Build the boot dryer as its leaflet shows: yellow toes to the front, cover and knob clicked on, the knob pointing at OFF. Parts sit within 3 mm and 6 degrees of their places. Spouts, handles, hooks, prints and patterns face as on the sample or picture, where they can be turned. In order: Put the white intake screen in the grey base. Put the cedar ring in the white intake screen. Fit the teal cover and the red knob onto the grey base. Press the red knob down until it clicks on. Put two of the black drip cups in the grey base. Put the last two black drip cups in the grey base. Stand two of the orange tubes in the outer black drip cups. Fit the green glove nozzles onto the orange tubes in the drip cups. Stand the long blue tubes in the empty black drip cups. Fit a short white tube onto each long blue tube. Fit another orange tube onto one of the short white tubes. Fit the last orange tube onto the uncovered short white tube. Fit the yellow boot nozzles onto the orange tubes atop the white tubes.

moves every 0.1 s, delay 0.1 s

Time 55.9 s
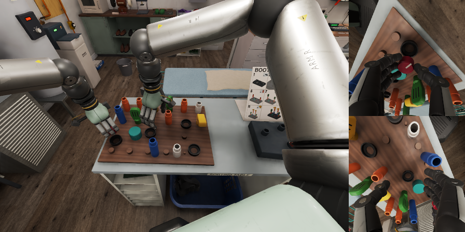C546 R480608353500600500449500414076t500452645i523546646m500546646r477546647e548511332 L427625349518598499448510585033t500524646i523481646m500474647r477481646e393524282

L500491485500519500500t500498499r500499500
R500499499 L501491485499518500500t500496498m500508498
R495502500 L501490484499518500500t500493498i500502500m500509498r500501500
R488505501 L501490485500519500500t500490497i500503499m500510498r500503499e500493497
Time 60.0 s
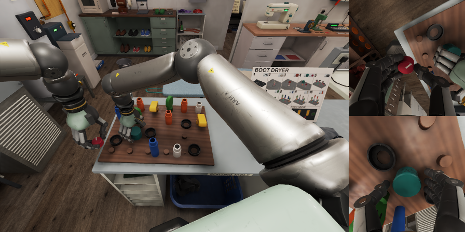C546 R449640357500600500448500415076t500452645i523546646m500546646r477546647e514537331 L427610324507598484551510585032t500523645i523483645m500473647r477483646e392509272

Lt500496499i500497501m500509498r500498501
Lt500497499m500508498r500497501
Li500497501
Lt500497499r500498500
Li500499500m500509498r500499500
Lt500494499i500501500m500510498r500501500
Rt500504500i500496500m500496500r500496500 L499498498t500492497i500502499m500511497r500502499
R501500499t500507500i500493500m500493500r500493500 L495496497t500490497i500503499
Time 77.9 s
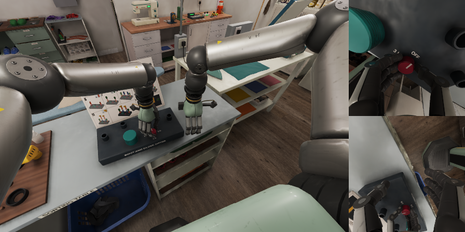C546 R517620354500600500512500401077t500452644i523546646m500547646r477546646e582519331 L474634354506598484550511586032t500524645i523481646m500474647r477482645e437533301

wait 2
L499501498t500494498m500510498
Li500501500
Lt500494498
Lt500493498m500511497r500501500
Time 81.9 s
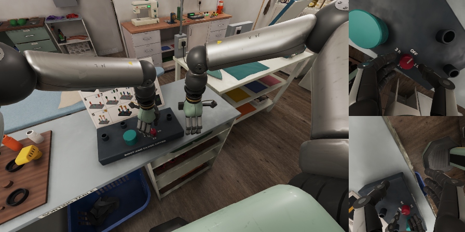C546 R517620354500600500512500401077t500452644i523546646m500547646r477546646e582519331 L473629353499600500549500587048t500534645i523469647m500468647r477469647e430526298

Lt500490500i500510500m500510500r500510500
Lt500488500i500511500m500512500r500511500
Lt500488500i500510500m500511500r500510500
Lt500490497i500506499m500505499r500505499
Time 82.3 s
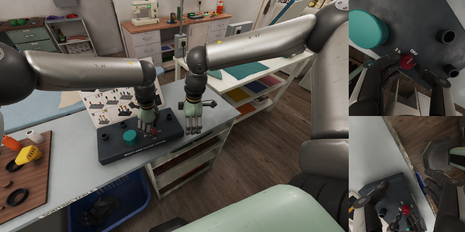C546 R517620354500600500512500401077t500452644i523546646m500547646r477546646e582519331 L473629353499600500549500587027t500524645i523479647m500479647r477479647e430526298

Lt500499500i500501500m500501500r500501500
Lt500499500i500502500m500502500r500502500
Lt500492498i500505499m500505499r500505499
Lt500478490i500512496m500512496r500512496
Lt500500501i500501500m500501500r500501500
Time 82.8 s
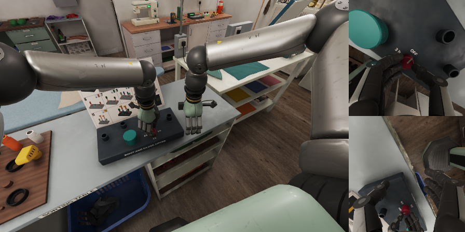C546 R517620354500600500512500401077t500452644i523546646m500547646r477546646e582519331 L473629353499600500549500587012t500515644i523485646m500485646r477485646e430526298

Li500497501
hold
Lr500497501
Lt500502501
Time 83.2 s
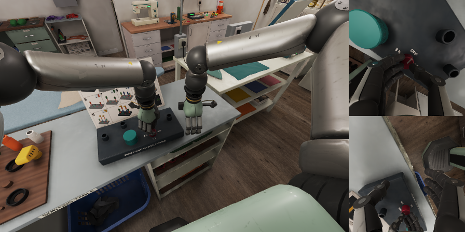C546 R517620354500600500512500401077t500452644i523546646m500547646r477546646e582519331 L473629353499600500549500587012t500516645i523485646m500485646r477486646e430526298

hold
L499500498
L499501498
L499502498
L499503498
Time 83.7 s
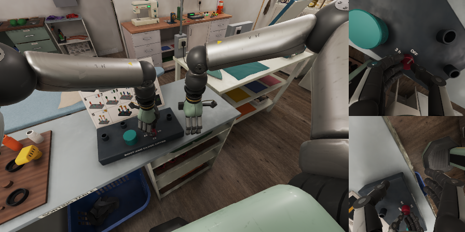C546 R517620354500600500512500401077t500452644i523546646m500547646r477546646e582519331 L473630353499600500549500587014t500517645i523485646m500485646r477485646e430526299

L500503498
L500502498
Lm500499501
hold
hold
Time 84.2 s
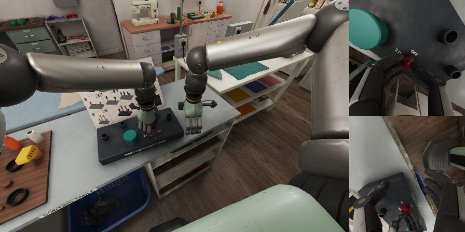C546 R517620354500600500512500401077t500452644i523546646m500547646r477546646e582519331 L473630353499600500549500587014t500517645i523485646m500485646r477485646e430527299

L499504499
L499507499
L499510498m500498502
L499514498
L500516498
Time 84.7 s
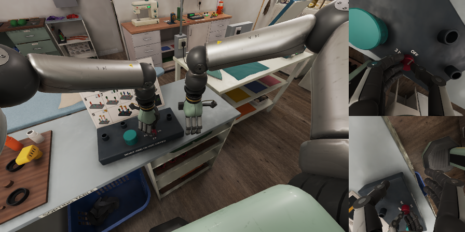C546 R517620355500600500512500401077t500452644i523546646m500547646r477546646e582519332 L473631354499600500549500587014t500517645i523485646m500485645r477485646e430528300

L500518498m500497503
Lm500497504
Lt500501500
L499515498t500498500i500501500m500497503r500501500
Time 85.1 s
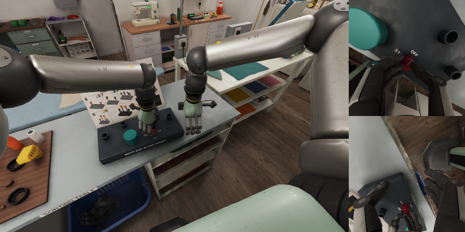C546 R517620355500600500512500401077t500452644i523546646m500547646r477546646e581519332 L473631355499600501549500587014t500517644i523485646m500485644r477485646e430528301

L499512498t500495499i500502500m500499502r500502500
L500509498r500502499
L499505498
L499502497
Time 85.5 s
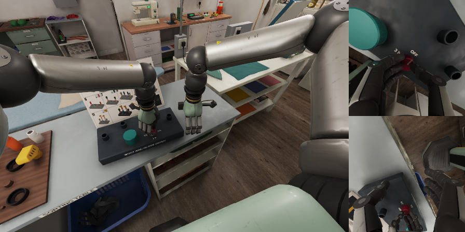C546 R517620355500600500512500401077t500452644i523546646m500547646r477546646e581519331 L473631354499600500549500587014t500516644i523486646m500484645r477487646e430527299

L499500497m500500501
hold
hold
L499498498t500500499i500497500m500497501r500497501
R499499498 L499496498t500513501i500485501m500486502r500485502
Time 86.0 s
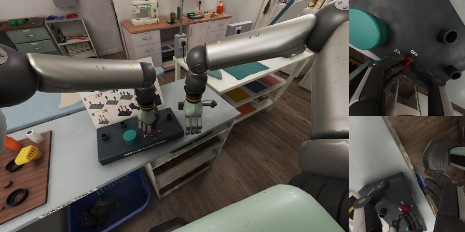C546 R517620354500600500512500401077t500452644i523546646m500547646r477546646e582519331 L473630353499600500549500587013t500515644i523487646m500484645r477487645e430527299

R494499497 L499492499500499500500t500527501i500473501m500475502r500472502
R488498494 L499487499500497499500t500531501i500471500m500474500r500471500
R479496491 L499479498500494499500
R471494489 L496472497500492500500m500490499
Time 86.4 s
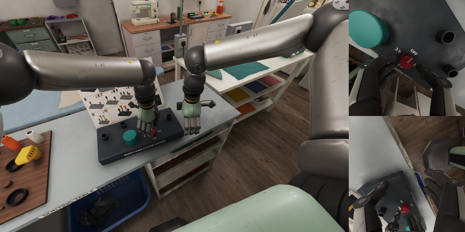C546 R514620353500600500512500401077t500452644i523546646m500547646r477546646e578518332 L473626353500600500546500589060t500538646i523461647m500461647r477461647e429524298

R464493487 L488469496500488500500e494483493
R459493485 L480472495500485500500
R456493484e460495504 L468481494500484500500
R455493484e459495502 L459490493500484500500
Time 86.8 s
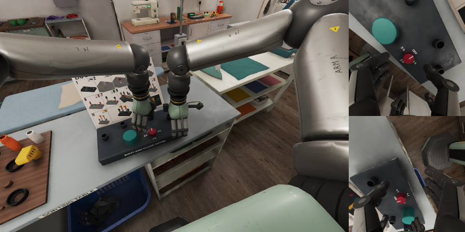C546 R498617347500600500512500401077t500452644i523546646m500547646r477546646e563516334 L467614352500600500529500596075t500547645i523454647m500454646r477454646e422518294

R455492484e459496500 L452496491500484500500
R457492484 L450499491500484500500
R462493485 L449500490500483500500
R469495488 L449501490500483500500
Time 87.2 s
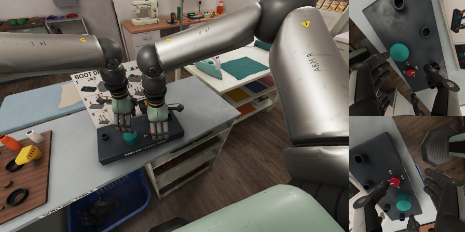C546 R479614341500600500512500401077t500452644i523546646m500547646r477546646e547514333 L447613349500600500505500600075t500547645i523454647m500454646r477454646e406518287

R478496491 L450501490500484500500
R485497494 L451500491500484500500
R493498497 L456500492500485501500e479501486
L463500493500488501500
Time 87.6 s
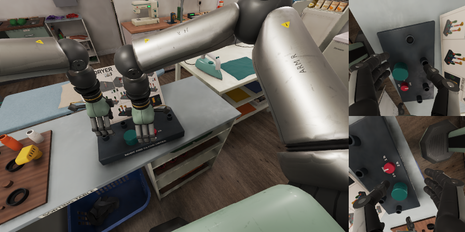C546 R470613338500600500512500401077t500452644i523546646m500547646r477546646e541514333 L425613346501600500480500598075t500547645i523454647m500454646r477454646e394519280

L474499494500491501500
L483499496500494500500
L492499498500497500500
hold
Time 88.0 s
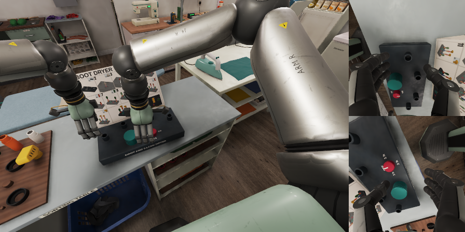C546 R470613338500600500512500401077t500452644i523546646m500547646r477546646e541515333 L414614344500600500468500595075t500547645i523454647m500454646r477454646e389519276

hold
hold
hold
hold
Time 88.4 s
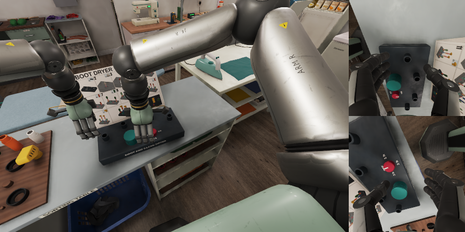C546 R470613338500600500512500401077t500452644i523546646m500547646r477546646e541515333 L414614344500600500468500595075t500547645i523454647m500454646r477454646e389519276

R502500499 L502499500
hold
hold
R501499500
hold
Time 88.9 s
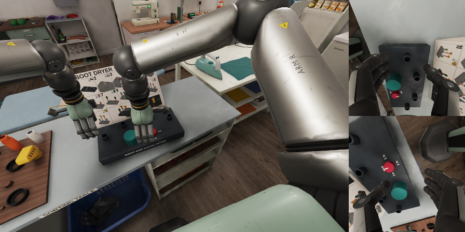C546 R471613338500600500512500401077t500452644i523546646m500547646r477546646e541515333 L415614344500600500468500595075t500547645i523454647m500454646r477454646e389519277

R501499499
B500505501
B500514504
B501525507
B501535510
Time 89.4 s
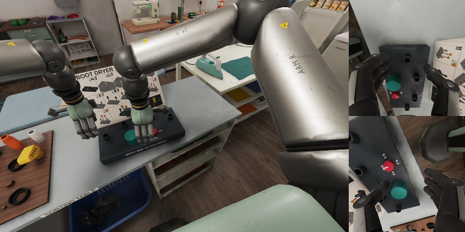C546 R470613338499600499512499401077t500452644i523546646m500547646r477546646e537515332 L414613344499600500468500595075t500547645i523454647m500454646r477454646e386519275

R495499497501500499500 B500544513
B500552515
B501558517
B501562518
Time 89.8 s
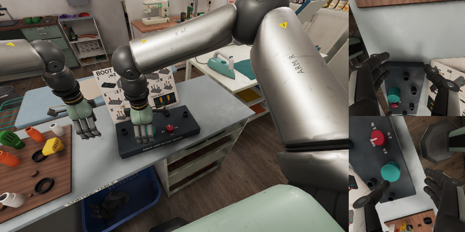C546 R470613338500600500512500401077t500452644i523546646m500547646r477546646e537514332 L414614344500600500468500595075t500547645i523454647m500454646r477454646e385519275

L501500499 B500564519
B500565519
B500567520
B500564519
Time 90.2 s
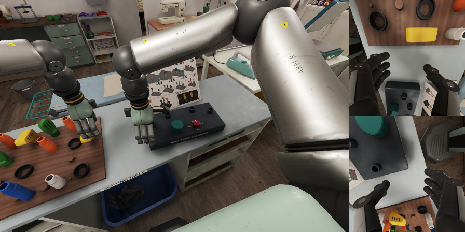C546 R471613338500600500512500401077t500452644i523546646m500547646r477546646e537514332 L415614344500600500468500595075t500547645i523454647m500454646r477454646e385519274

B500560518
B501555517
B501549514
B501540512
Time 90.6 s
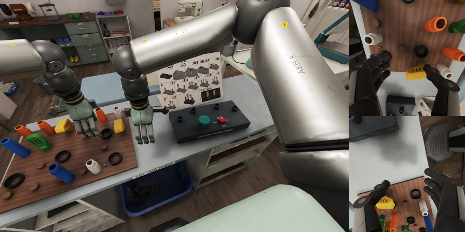C546 R471613338500600500512500401077t500452644i523546646m500547646r477546646e539514333 L415614344500600500468500595075t500547645i523454647m500454646r477454646e388519276

B500531509
B500521507
B500512503
hold
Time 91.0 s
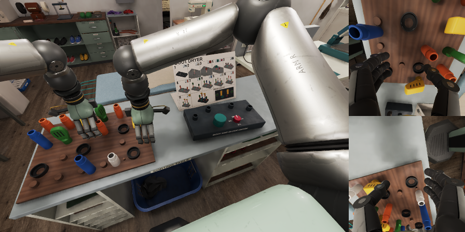C546 R472613338500600500512500401077t500452644i523546646m500547646r477546646e542514333 L416614344500600500468500595075t500547645i523454647m500454646r477454646e391519277

hold
hold
hold
hold
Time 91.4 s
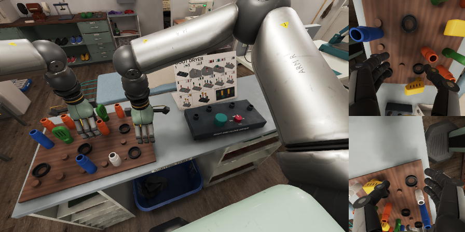C546 R471613338500600500512500401077t500452644i523546646m500547646r477546646e540514332 L415614344500600500468500595075t500547645i523454647m500454646r477454646e389520276

R495503497 L496502497
R490509495 L492505496
R483516493 L485510494
R476521491 L479514492
